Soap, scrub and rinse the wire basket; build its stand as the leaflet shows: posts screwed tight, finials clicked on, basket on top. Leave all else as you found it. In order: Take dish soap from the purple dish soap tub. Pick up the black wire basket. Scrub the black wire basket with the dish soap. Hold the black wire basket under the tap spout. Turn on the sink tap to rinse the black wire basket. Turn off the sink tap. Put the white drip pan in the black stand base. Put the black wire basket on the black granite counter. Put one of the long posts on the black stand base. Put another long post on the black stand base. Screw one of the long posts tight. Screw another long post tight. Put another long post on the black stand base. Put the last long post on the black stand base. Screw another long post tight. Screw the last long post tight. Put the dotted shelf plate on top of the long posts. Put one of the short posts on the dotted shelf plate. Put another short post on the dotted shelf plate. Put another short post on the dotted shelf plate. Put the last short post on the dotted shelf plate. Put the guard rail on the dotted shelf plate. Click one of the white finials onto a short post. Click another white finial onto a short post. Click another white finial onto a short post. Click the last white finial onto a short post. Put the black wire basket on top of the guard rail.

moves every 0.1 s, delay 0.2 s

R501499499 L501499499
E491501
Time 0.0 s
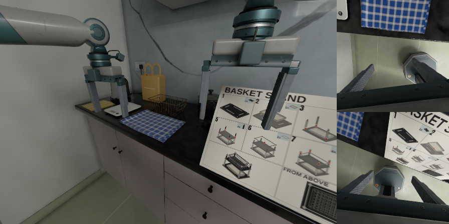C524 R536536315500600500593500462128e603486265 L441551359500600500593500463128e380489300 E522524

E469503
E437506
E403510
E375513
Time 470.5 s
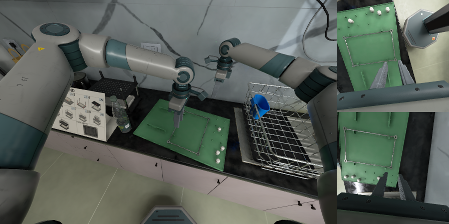C546 R566622395500600500542500591034e613554323 L508622341500600500458500409034e426533337 E500546

R497567500 L497567499e504545505
R497557499 L497558499e503539503
R498545499 L497546499e503533502
R498526499 L498527499e501521501
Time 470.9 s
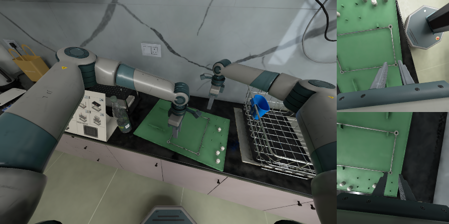C546 R565644395500600500542500591034e610565324 L508644341500600500458500409034e428547339 E500546

Le501511500
R498504498 L499504499
hold
hold
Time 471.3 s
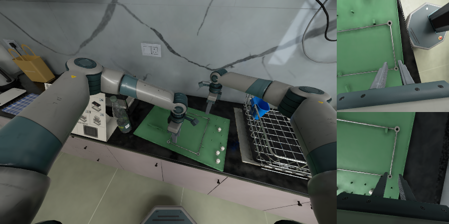C546 R565651395500600500542500591034e610569324 L508651342500600500458500409034e429552339 E500546

hold
hold
R496509498500500500490 L496509498500500499490
R493520497 L492520497
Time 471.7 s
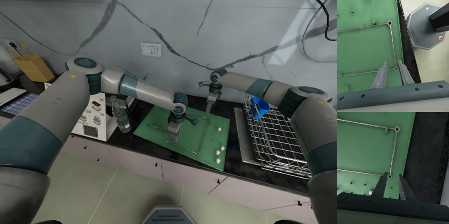C546 R565651395500600500542500591034e610569324 L508651342500600500458500409034e429552339 E500546

R490531496500500499500 L489531497
R490534496 L489534498
R492530497 L492531498e499519499
R496524497501500500500 L496525498e502516499
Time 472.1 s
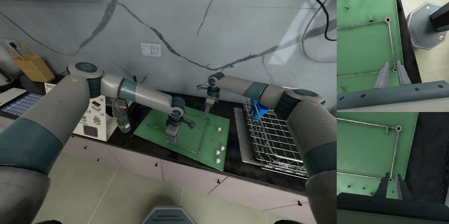C546 R562660395501600500542500591024e607573324 L505660341501600500458500409024e427558339 E500546

R498514498 L498515498
hold
hold
hold
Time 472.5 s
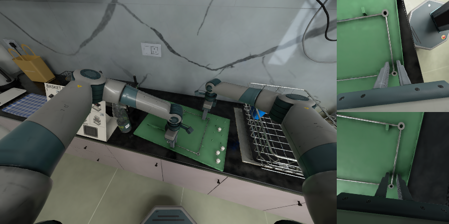C546 R561666394501600501542499591024e606577324 L504666341501600500458500409024e427562339 E500546

R499501499500500500476 L499501499500500500476
hold
hold
hold
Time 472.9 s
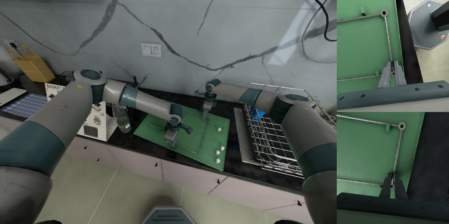C546 R562666395500600501542499591005e606577325 L504666341501600500458501409005e427562340 E500546

hold
hold
R500485499 L499485501
R501468499500501500500 L499468501501501500500
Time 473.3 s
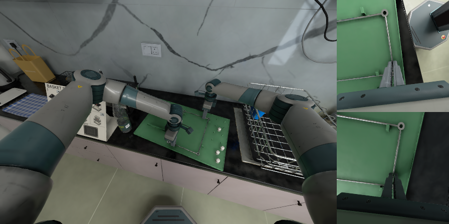C546 R561666395501600501542499591005e606577325 L504666341501600500458500409005e427562340 E500546

R503447497500503500500e511473500 L497447503501503500500
R503434493500505500500e513465500 L495434503501505500500
R504427491500506500500 L493427504500506500500
R504425490500506500500 L492426505500507500500e484452495
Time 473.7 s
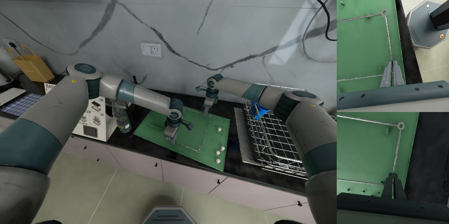C546 R562653393501600501545499590005e610570323 L503653342501600501455501410005e425553339 E500546

R505426491499507500500 L492426506500507500500e487455494
R505426491499507500500 L493427507500507500500e486454492
R505427490499507500500 L493427507500507500500e487458491
R504427490500507500500 L492427507500507500500e488460490
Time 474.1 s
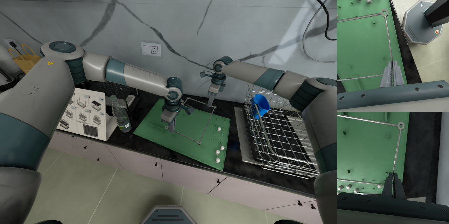C546 R564629391501600501552499586005e615558322 L501629344500600501448501414005e420537337 E500546

R500428489500507500500 L488428508500508500500e486465489
R494431490500508500500 L482431510500508500500e480467487
R481441491499509500500 L468442513500509499500e470477486
R467453492499510500500 L454454517500509499500e459484484
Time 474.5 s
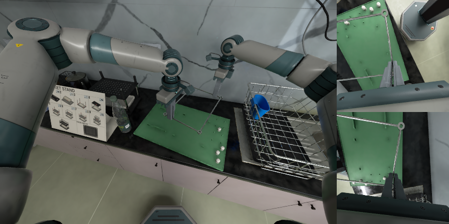C546 R565606388501600501559498581005e616546321 L498606347500600501441501419005e415524334 E500546

R453470494499510500500 L441471519499510499500e450496483
R445483495500510500500 L433484521500510500500e447503482
R441492496500509501500 L430492521500509500500e447509481
R440496495500509501500 L430496521500509500500e449511480
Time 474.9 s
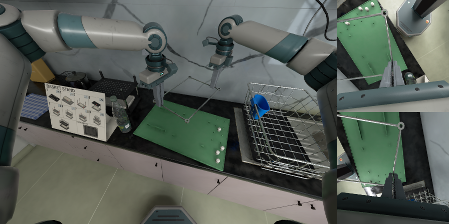C546 R553594387502600500568499573005e609539325 L482594354501600500432501427005e400520328 E500546

R440497494500509501500 L431497521500510500500e452512479
R440497493500510501500 L431498522500510501500e456513479
R440497492500511501500 L431498524501511501500e461514480
R440497491500512501500 L432498526501512501500e465513480
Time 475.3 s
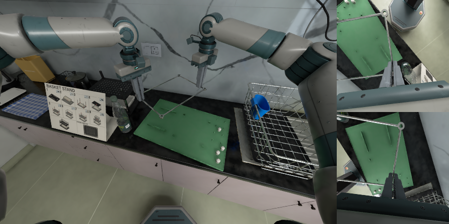C546 R533593385502600500576499565005e597538330 L459593361501600500424501435005e383523320 E500546

R440497490500512501500 L433497527501513500500e470512482
R440497488500513501500 L434497528501514500500e475510484
R440497487501514501500 L435497529501514500500
R439497485501515501500 L435497531501515500500
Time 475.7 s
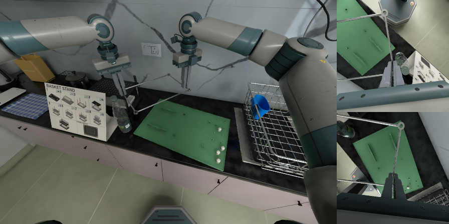C546 R514592383501600500585499552005e583536335 L437592370501600499415501448005e372527314 E500546

R437497485500516502500 L436497532501516501500
R436497484500516502500 L437497533501517501500e494508497
R434497483500517502500 L438498534501517501500e499506501
R435497483500517501500 L441498534501517501500e504505505
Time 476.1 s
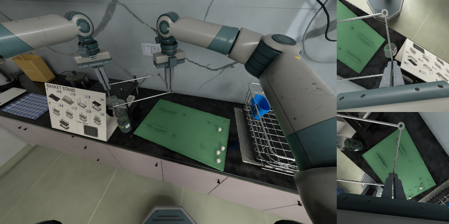C546 R493592379501600500593499535005e567536337 L415591380501600499406501465005e367530310 E500546

R442497485500515501500 L449497529501515501500e506506507
R454498488500511501500 L460497522501512501500e507505507
R472498492 L477498514e506504505
R488498495500503501500 Le506501505
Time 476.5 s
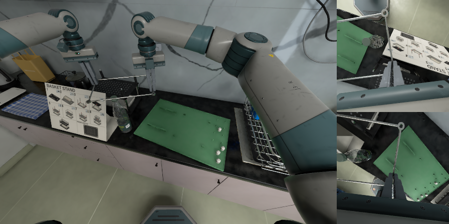C546 R474592374501600500598499518005e550534337 L397591390501600499402501482005e368531311 E500546

R498498497
hold
R501499498500499501500
hold
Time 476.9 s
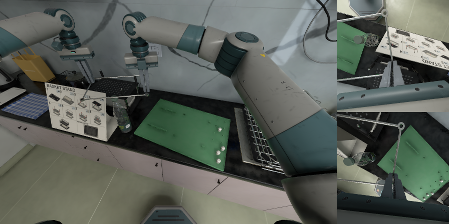C546 R470591374501600500599499514005e547534337 L394591392500600499401500486005e368531311 E500546

hold
B501503498
B504512494
B509524488
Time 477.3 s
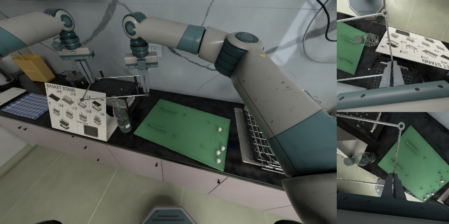C546 R470591374500600500599500514005e547534337 L394591392500600500401500486005e368531311 E500546

B513537482
L496502501 B517547478
B520554474
B522557472
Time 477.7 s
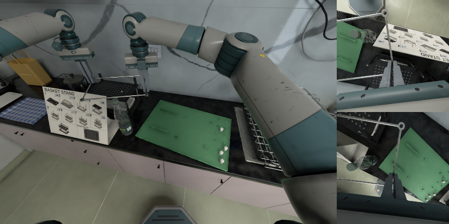C546 R470591374500600500599500514005e545535338 L394591393500600500401500486005e367531312 E500546

B522558472
B520555473
B518549476
B515540480
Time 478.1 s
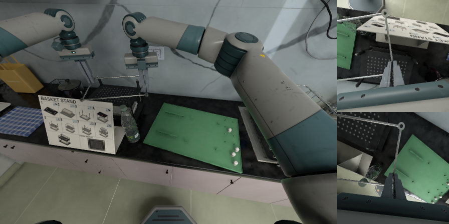C546 R470592374500600500599500514005e548534337 L394591392500600500401500486005e369531311 E500546

B511529486
B506516492
B502508496
B502511495
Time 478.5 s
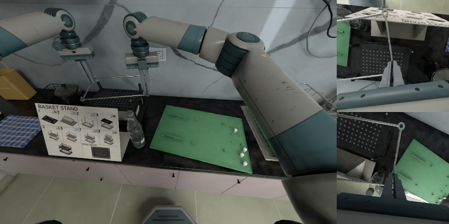C546 R471592373500600500599500514005e550534336 L395591392500600499401500486005e370531310 E500546

B503523489
B506536483
B508546479
B510554476
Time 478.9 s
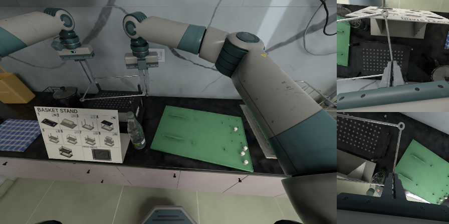C546 R469591374499600500599501515005e544535338 L393590393499600500401499485005e365531312 E500546

B511558474
B511559473
B511556474
B510551475
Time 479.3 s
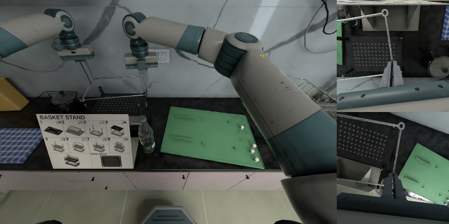C546 R470592374500600500599500514005e548535337 L394591392500600500401500486005e369531311 E500546

B508544479
B506534484
B504522490
hold
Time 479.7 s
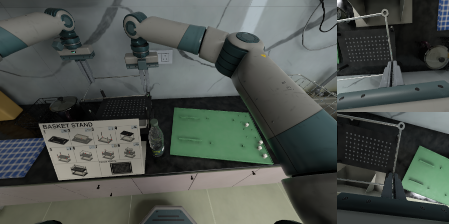C546 R471592374500600500599500514005e549534337 L395591392500600499401500486005e369531311 E500546

hold
hold
R502510496500501500500 L503510500500501500500 B500501500
R498524495500502500500 L500526502500503499500
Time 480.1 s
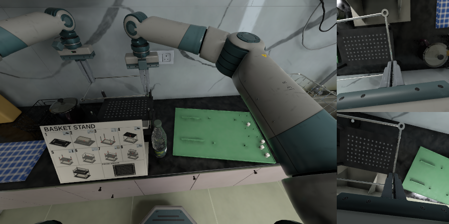C546 R471591374500600500599500515005e548534337 L395591392500600500401500486005e368531311 E500546

R497538494500503499500 L499541504500504499500
R499542493501504499500 L502544505501504499500
R504537494 L506538503501503499500
R505528494501502500500 L507528501e503514505
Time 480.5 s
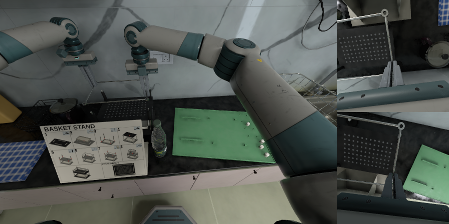C546 R470601372501600500599499511005e549540338 L395602394501600500401501489005e368537312 E500546

R504516496 L504516499
R501508496
L500502499
R500500498
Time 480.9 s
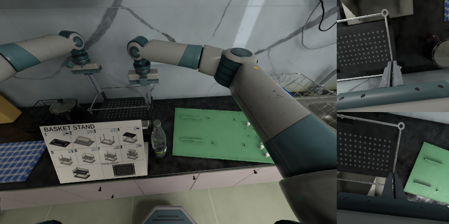C546 R471609371501600501600499509005e549545339 L396609394502600500400502491005e367540313 E500546

hold
hold
R502500499 L501499500
R501502500 L500501500
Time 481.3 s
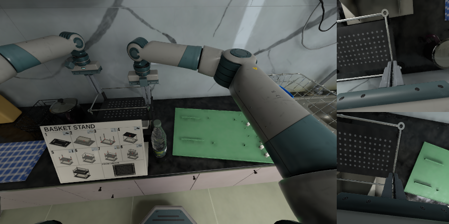C546 R471610371501600501600499508005e549545339 L396610394502600500400502491005e368540313 E500546

R500507500 L500506500
R500511499 L500511500500500500500
R501514498 L500514499
R501514498e494506501 L501514499
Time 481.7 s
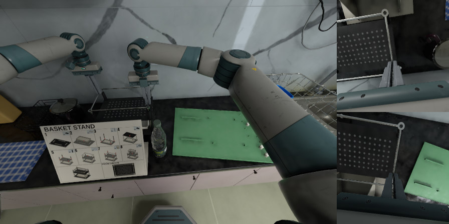C546 R470612372501600501600499508005e549547339 L395612395502600500400502491005e368541313 E500546

R501509498 L501509499
hold
hold
hold
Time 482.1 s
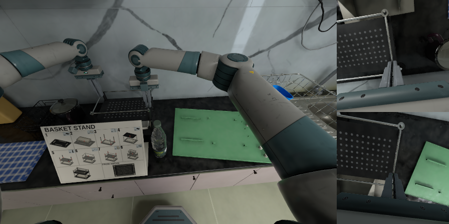C546 R470616372501600500600499508005e549549339 L395617395502600500400502492005e368544313 E500546

R501500499
hold
R501500499500500499529 L501500499501500501529
hold
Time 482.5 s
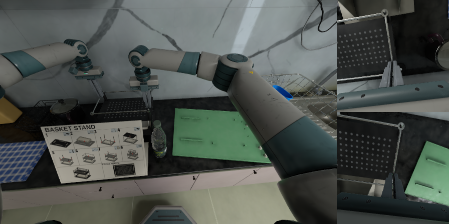C546 R470616372501600500600499508005e549549339 L395617395502600500400502492005e368544314 E500546

hold
hold
hold
hold
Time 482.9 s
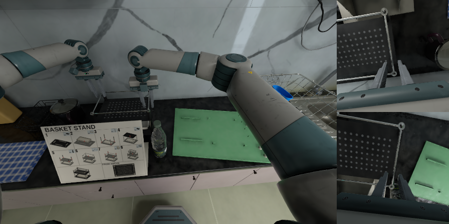C546 R470617372502600500600498508034e548549339 L395617395501600500400501492034e368544313 E500546

R503491499 L503490498500499500500
R506478498501499501500 L505477496500498500500
R518468495501497501500 L517469490500494500500
R537467490500494501500 L536470481500488500500
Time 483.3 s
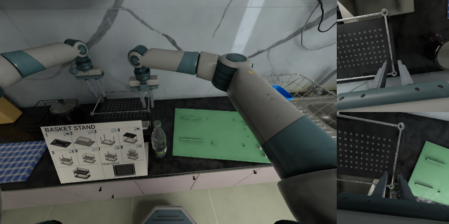C546 R471615372502600500600498509034e549548339 L396615395501600500400501491034e368543313 E500546

R554472486500491500500 L552476472500483500500e503487501
R564478484499489500500 L562482468500480500500e505487502
R567480483499488500500 L564485467500479500500e508488505
R567481483499488500500 L564487466499478500500e512489508
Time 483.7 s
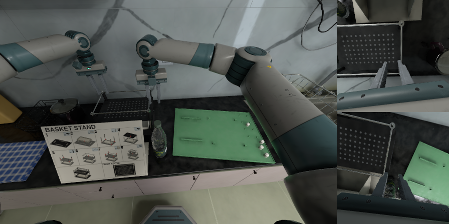C546 R485605368501600501599499517034e564543339 L409607388501600501403501475034e367538312 E500546

R567481482499488500500 L563487466499478499500e515488510
R568481482499488500500e563492483 L563486466499478499500e519487513
R568481482499488500500e562492480 L564486466499478499500e522486514
R568480483499488500500 L565486466499478500500e526485516
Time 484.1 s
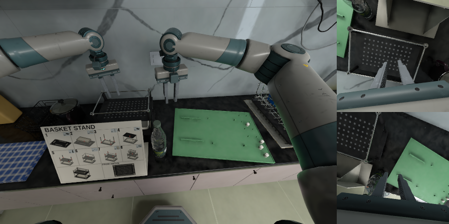C546 R506599363500600501595499530034e586540335 L429603377501600501412501452034e370533314 E500546

R568481482499488500500 L564487465499478500500e529484517
R568481482499488499500 L564487466499478500500
R568481483499488499500 L563487466499478500500
R566481483499488500500 L563487466499478500500
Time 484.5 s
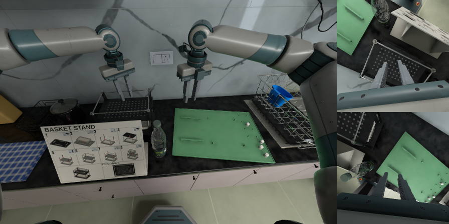C546 R528593358500600501590500543034e606538326 L450598366500600501427501432034e379528319 E500546

R560483484499489500500 L563486466500478499500e541482517
R550486486500491500500 L563486466500478499500e544480516
R535490490500494499500 L563486465500478499500e548479515
R519494494 L562487466499478500500e550479514
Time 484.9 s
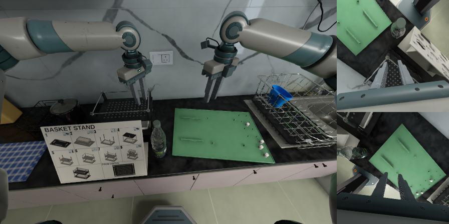C546 R548587353499600500584500554034e622538315 L471594356500600501446501416034e391521325 E500546

R507497497 L562487466499478500500
L561487467499478500500
L561489466500478499500
L560493467500477499500e556483505
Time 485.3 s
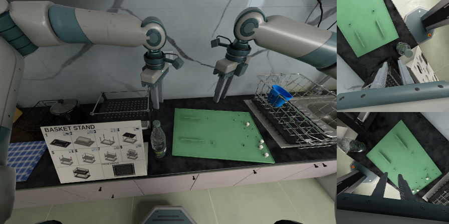C546 R553586352500600500583500556034e626538312 L491590345499600500469500405034e409514329 E500546

L555502469500476499500
L547514473499476500500
L535530479499476500500
L523546485499476499500
